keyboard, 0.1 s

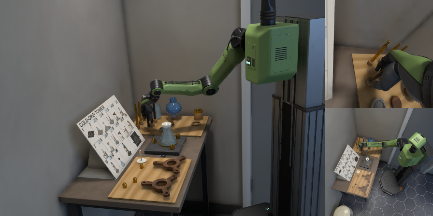R -140 696 1882, 0 100 0, -54 0 84, 29, tips 15 25 124, 24 69 126, 6 69 126, -10 40 66. Base. Camera 780, -3 32 95, 100 8 0

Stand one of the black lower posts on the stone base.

> x3 thumb 0 4 0 index 0 -3 0 middle -1 -2 1
